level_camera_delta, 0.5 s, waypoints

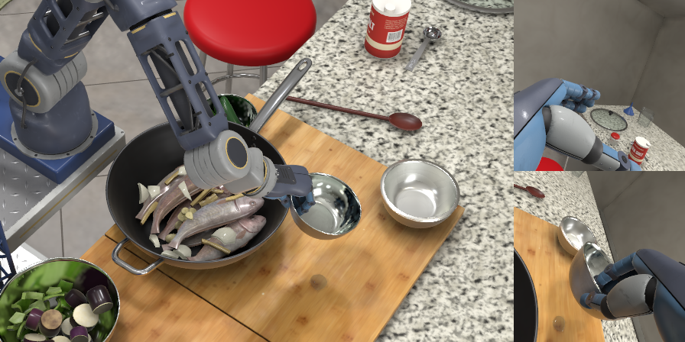R 106 1102 849, 12 99 10, 95 -14 28, 0, tips 14 35 104, 18 45 105, 5 42 105, -10 43 101. L -259 820 1543, 80 32 -51, -58 19 -79, 81, tips 13 10 103, 18 -89 104, 3 -89 105, -11 -90 102. Camera 1307, 4 77 64, 100 -5 0

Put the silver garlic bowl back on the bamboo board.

R570596488499506478501t497530483i498485493m499488493r500497498 L500500500
